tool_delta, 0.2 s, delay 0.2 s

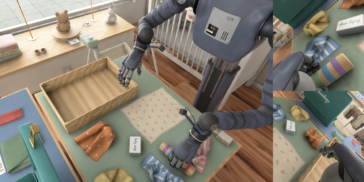R 3 642 695, -5 100 -7, -57 -9 -82, 96, tips 15 -12 123, 21 106 124, 4 106 125, -13 107 122, -28 104 102. L 198 781 351, 0 100 0, 77 0 64, 37, tips 16 -19 124, 21 -71 125, 4 -71 125, -13 -70 122, -28 -67 109. Base. Camera 1604, 2 72 69, 100 -3 0

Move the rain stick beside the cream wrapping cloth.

R500502476t500500500r500500500 L500500476500500500485t500479495i500512497m500507498r500503499l500500500 B500500500
